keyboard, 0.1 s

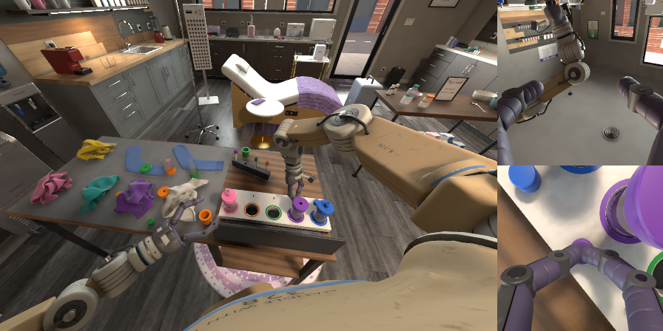R 212 598 409, 23 95 -23, -73 1 -69, 0, tips 0 -5 144, 0 6 145. L -115 433 249, 73 0 68, -68 0 73, 69, tips 0 43 146, 0 -42 147. Base. Head -22 46. Camera 1514, 1 71 70, 100 -1 0

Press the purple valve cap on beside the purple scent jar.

R> d1 r15 w5 i1 l1 L> w1
